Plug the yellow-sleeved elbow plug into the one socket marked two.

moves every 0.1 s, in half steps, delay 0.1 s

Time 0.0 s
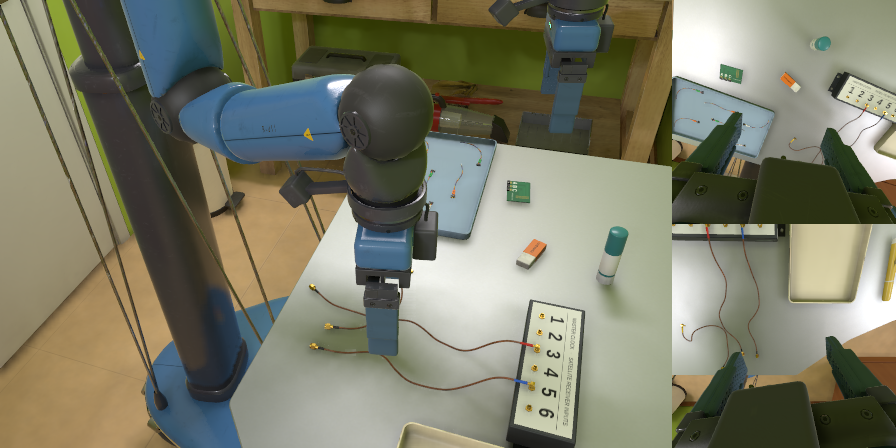C540 R505620355500600500485500401094e451585409 L566607429500600500485500401094e507566480

hold
R501504505
R504510516499504497491
R506520532498508496500
R509530550497510493492
R515540563498512492500
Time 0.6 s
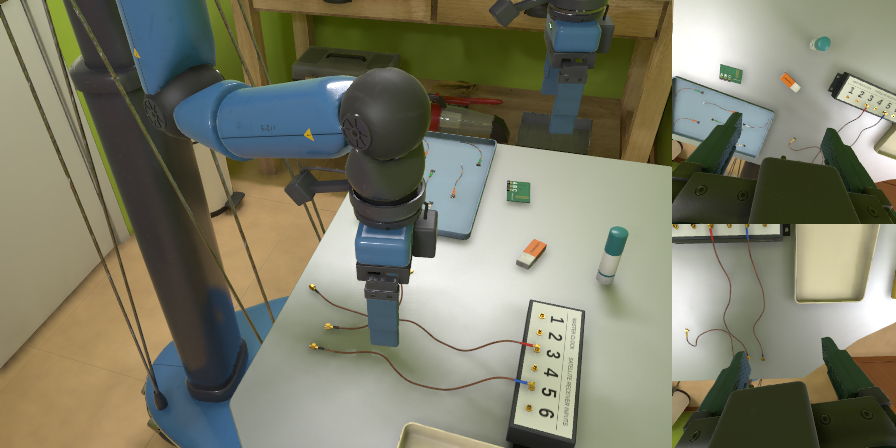C540 R506623360502600499481499402078e449585411 L566607429500600500485500401094e508566480

R518548574496514491492
R518552579496516491500
R518552579497516489492
R518552579497516489500
R518552579497516489492
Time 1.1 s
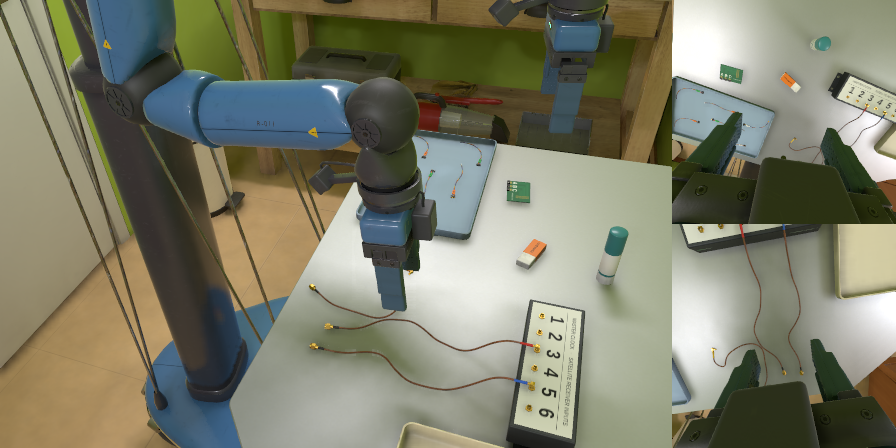C540 R511637381510599494467498406061e435583418 L566607429500600500485500401094e508566480

R519550577497514489500
R518550579497514489492
R518552579497516489500
R520552578497516489493
R518548574497514489500
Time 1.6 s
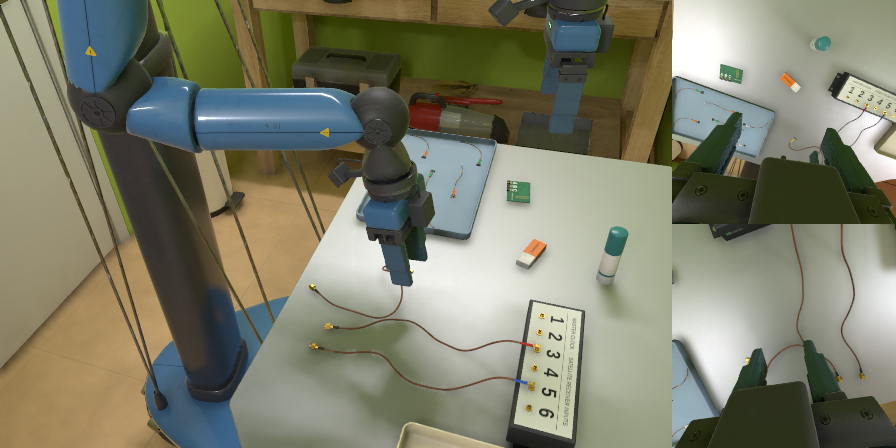C540 R516652402518598488453498412039e426582411 L566607429500600500485500401094e508566480

R516542566499514490500
R513534552500510493500
R509522536499506495500
R505510519
R500502507501502498497
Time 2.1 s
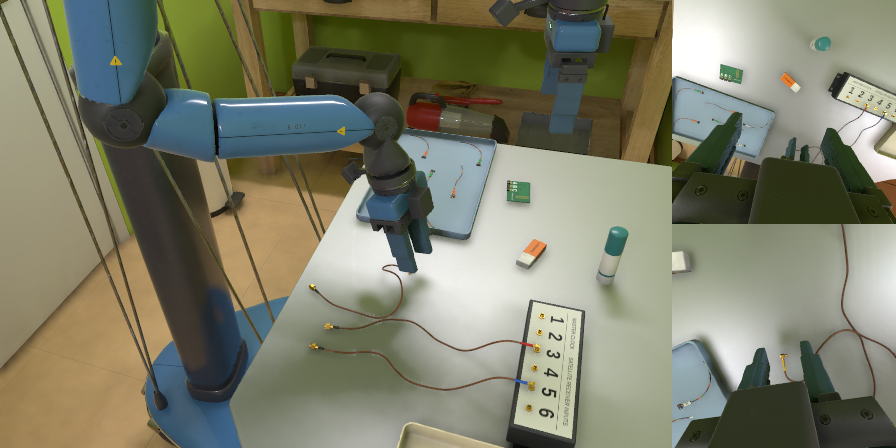C540 R519661417523596484445499417038e432583405 L566607429500600500485500401094e508566480

R500500500503500499497
hold
R500500500500500500500
hold
hold
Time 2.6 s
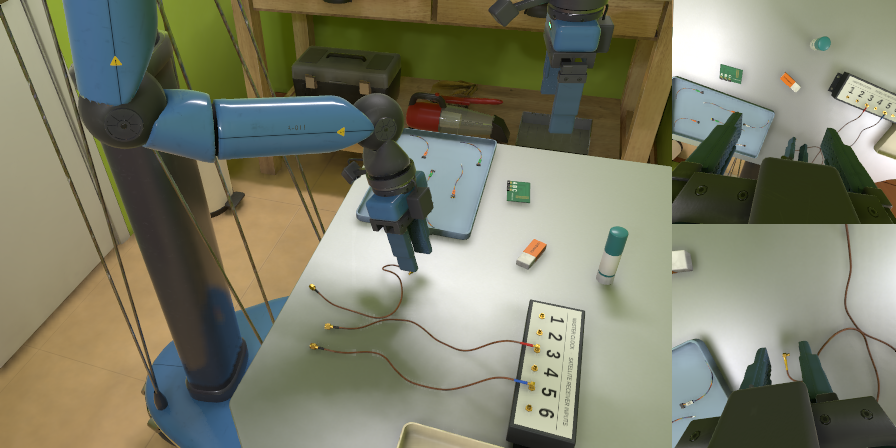C540 R520661417524596485444501417035e432583405 L566607429500600500485500401094e508566480

R500502500499500502487
R500510500
R500520500500502500500
R502524501
R502526501
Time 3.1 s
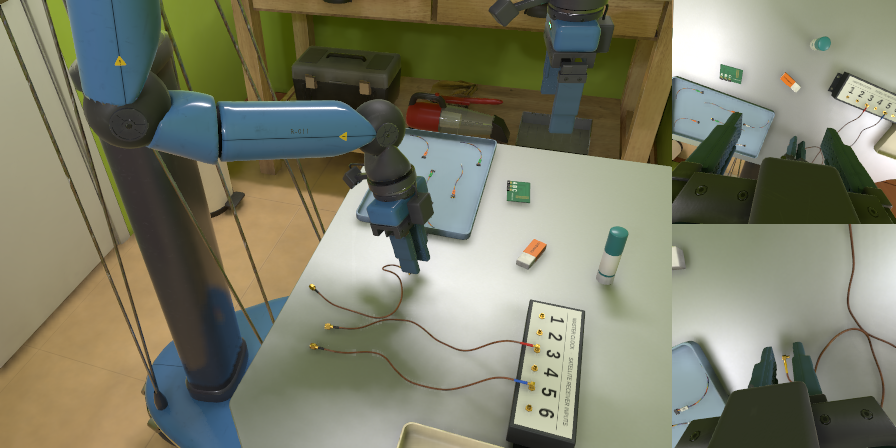C540 R519665417523596484444500417022e433583405 L566607429500600500485500401094e508566480

R500522500
R498514499500500500497
R500506500500502500497
R500502500500502500497
R500500500500500500497
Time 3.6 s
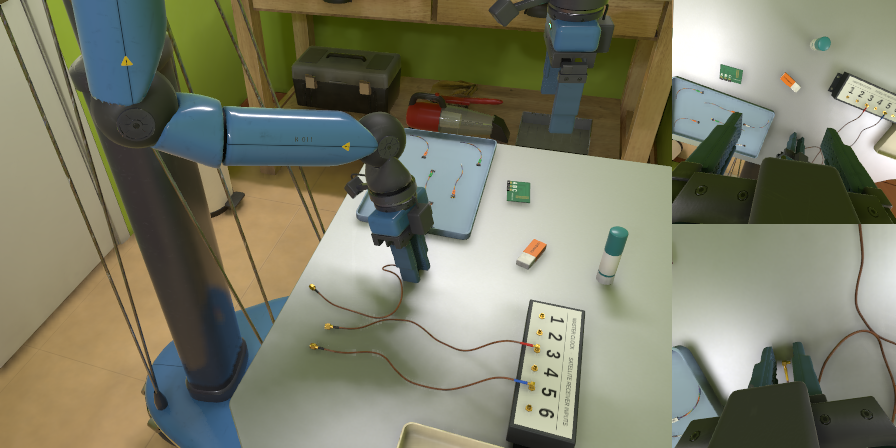C540 R520669417523596484443500418022e435583405 L566607429500600500485500401094e508566480

R500500500499500502480
hold
hold
hold
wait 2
R500488500504498498500 L490506501493500500496
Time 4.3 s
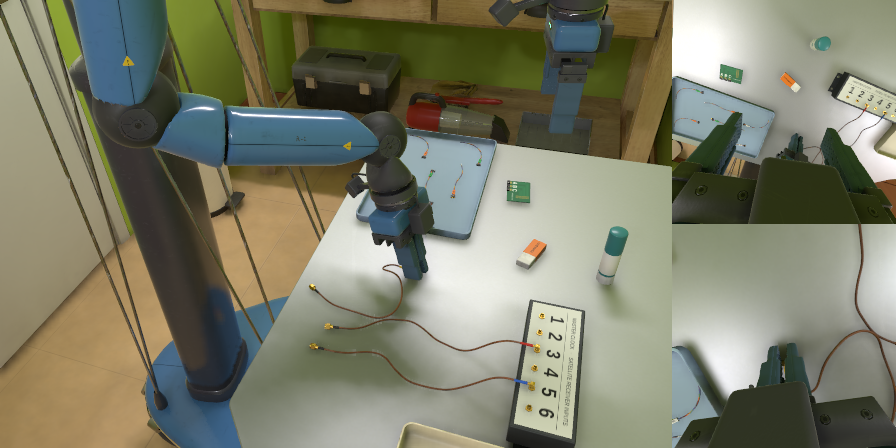C540 R520669417522596484443499418008e435584406 L566607429500600500485500401094e508566480

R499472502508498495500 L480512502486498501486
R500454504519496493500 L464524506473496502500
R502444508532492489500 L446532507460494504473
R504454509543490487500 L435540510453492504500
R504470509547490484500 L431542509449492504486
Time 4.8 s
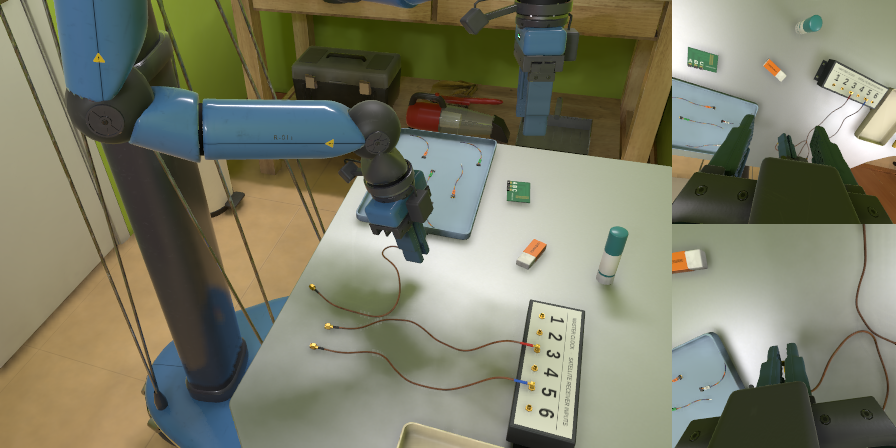C540 R520658418529596504448519417008e427582406 L557613430499597475489475404067e499575490

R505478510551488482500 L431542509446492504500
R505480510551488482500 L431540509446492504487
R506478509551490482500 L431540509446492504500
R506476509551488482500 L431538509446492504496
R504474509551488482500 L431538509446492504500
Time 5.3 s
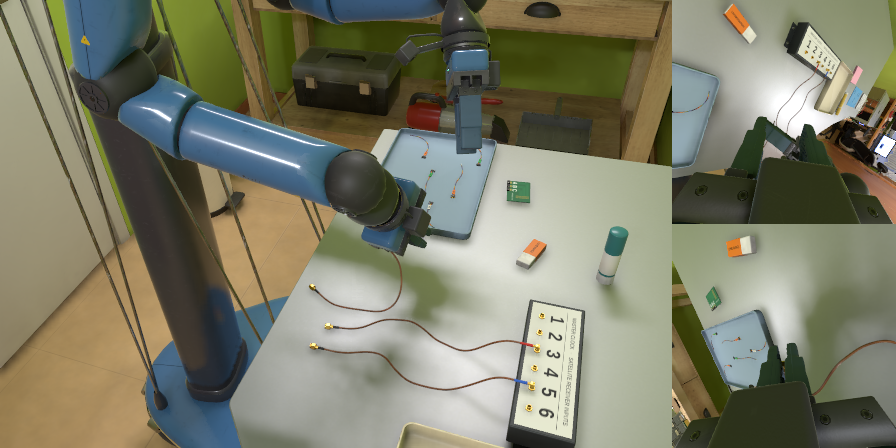C540 R521652421541576551463564433008e426581418 L537624433499572431497431428037e472585513

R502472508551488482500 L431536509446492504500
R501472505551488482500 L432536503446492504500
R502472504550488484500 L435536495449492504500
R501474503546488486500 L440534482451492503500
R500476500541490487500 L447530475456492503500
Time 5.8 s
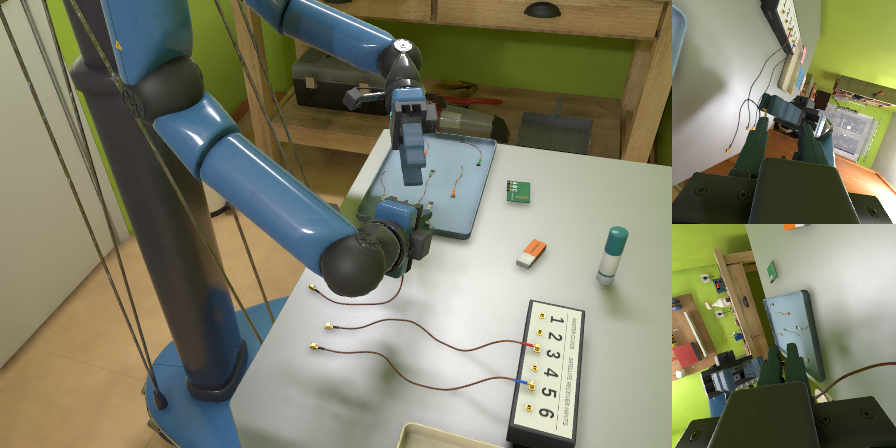C540 R522645422543540581480592465008e440584417 L520634434503534406504406466037e453584524

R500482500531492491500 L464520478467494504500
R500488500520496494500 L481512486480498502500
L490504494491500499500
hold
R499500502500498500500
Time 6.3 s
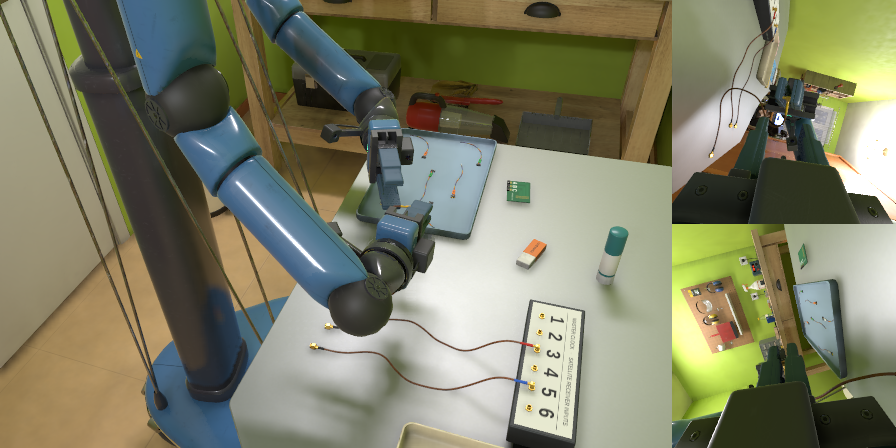C540 R522641422541514590489599489008e449585411 L511639429507508401507401492037e456584524

hold
hold
hold
hold
hold
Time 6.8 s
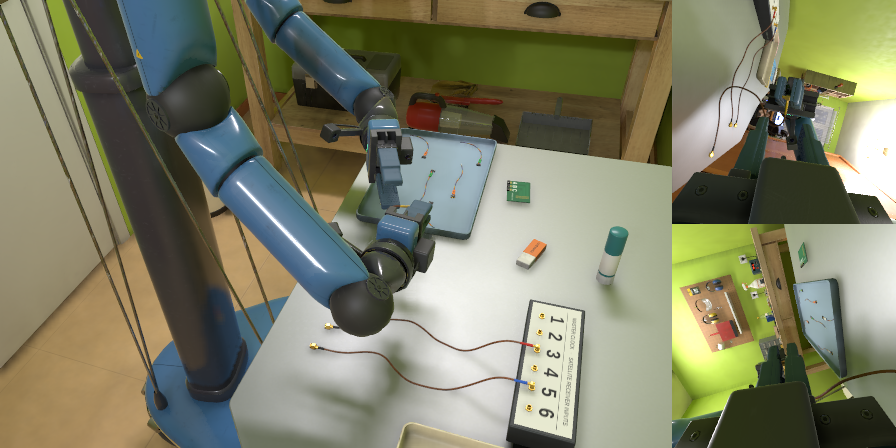C540 R522641422540514591490599489008e449585411 L511639429507508401507401492037e456584524

hold
hold
hold
hold
hold
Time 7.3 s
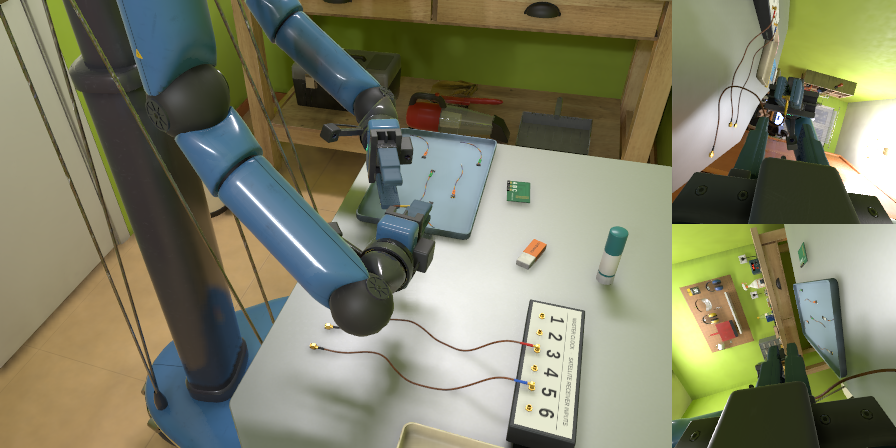C540 R522641422540514591490599489008e449585411 L511639429507508401507401492037e456584524

hold
hold
L501500491499492502495
L501500482499486502492
L500500477501484503500
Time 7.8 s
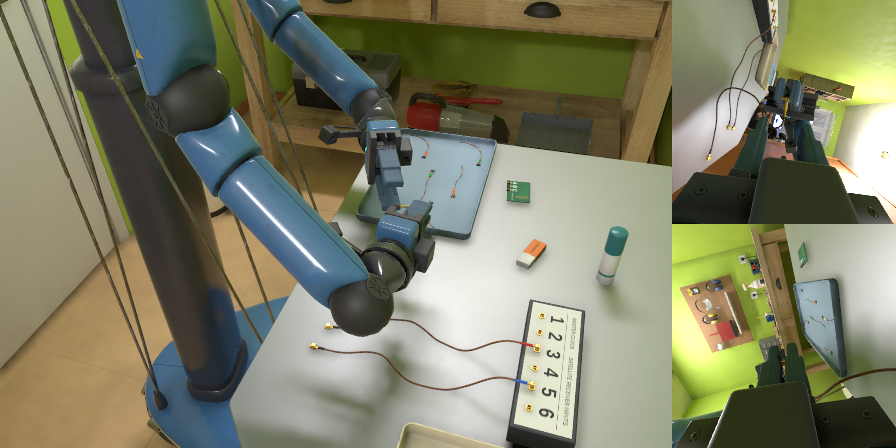C540 R522641422540514591490599489008e449585411 L511639428509508401508401493037e456584524

L501502472501484503500
L501502475501488503500
L501502482
L502500492
L502500497
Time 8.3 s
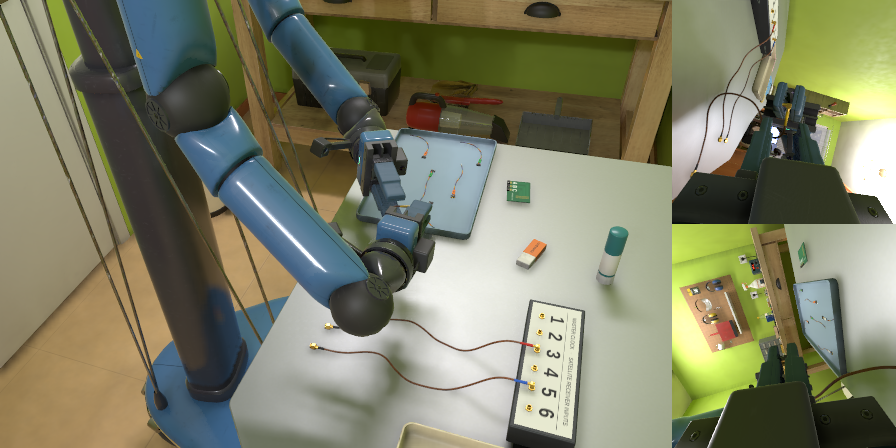C540 R522641422540514591490599489008e449585411 L511640422520509402511401493029e458584526

hold
L500498500500500500472
hold
hold
hold
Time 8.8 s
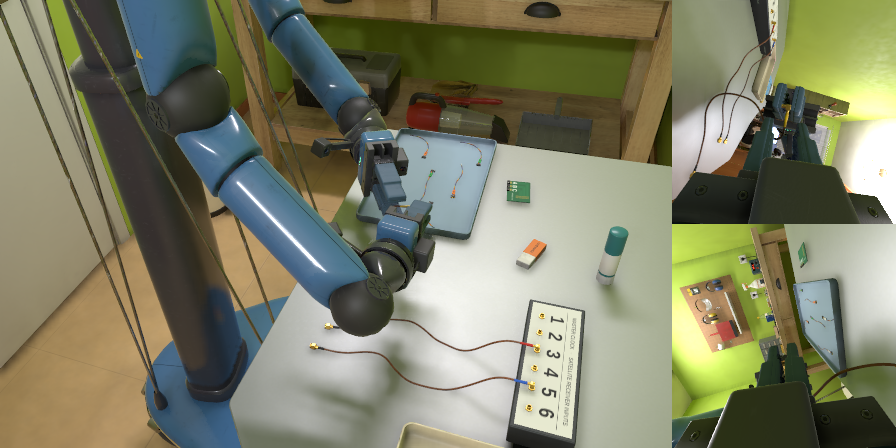C540 R522641422540514591490599489008e449585411 L512639421520509402511401493019e458584525

hold
hold
hold
hold
hold
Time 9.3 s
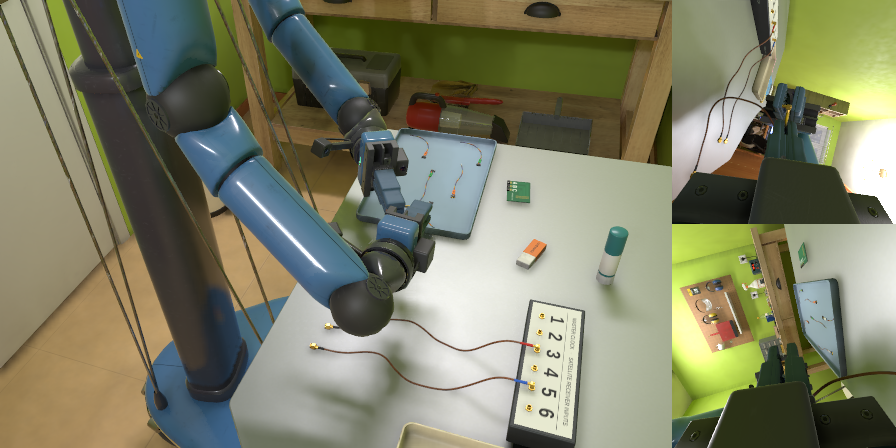C540 R522641422540514591490599489008e449585411 L512640421520509402511401493002e458584525

hold
hold
hold
hold
hold
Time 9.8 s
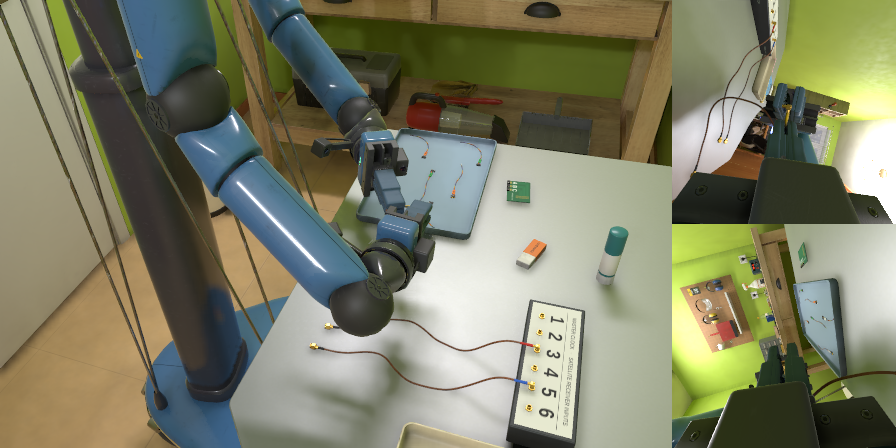C540 R522641422540514591490599489008e449585411 L512640421520509402511401493002e458584525

hold
hold
R500500500500500500510
hold
hold
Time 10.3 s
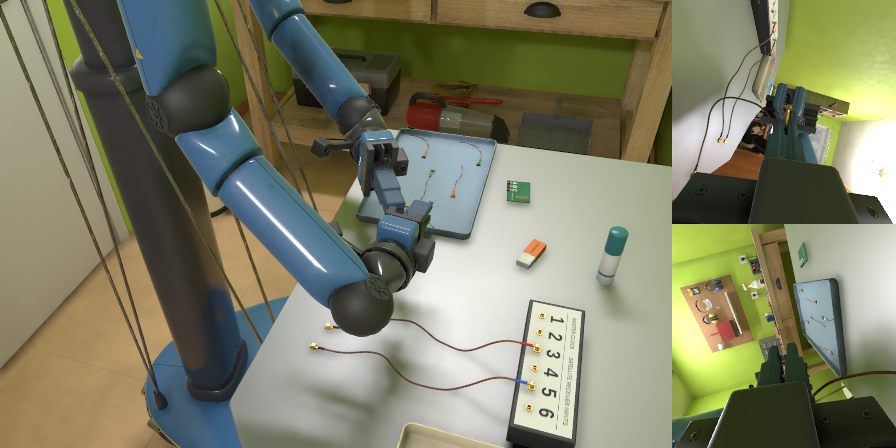C540 R522641422540514591489599489008e449585411 L512640421520509402511401493002e458584525

hold
hold
hold
hold
hold
